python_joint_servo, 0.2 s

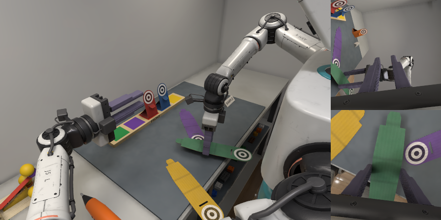R joints 107 33 -123 119 -88 62 61, 371 -135 859, 0 0 -100, 35 -94 0, 69. L joints 63 48 -65 82 -18 60 1, 519 69 1100, 0 -100 1, 0 1 100, 26. Torso joints 362. Base. Camera 102 443 1412, 54 -65 -53, -77 -64 -1
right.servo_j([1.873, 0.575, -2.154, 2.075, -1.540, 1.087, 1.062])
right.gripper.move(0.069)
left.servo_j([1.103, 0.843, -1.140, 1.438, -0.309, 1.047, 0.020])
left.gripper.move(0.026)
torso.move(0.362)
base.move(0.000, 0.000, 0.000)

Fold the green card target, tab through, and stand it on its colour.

right.servo_j([1.942, 0.544, -2.076, 2.010, -1.401, 1.164, 1.057])
right.gripper.move(0.063)
left.servo_j([1.100, 0.842, -1.140, 1.436, -0.308, 1.048, 0.017])
torso.move(0.363)
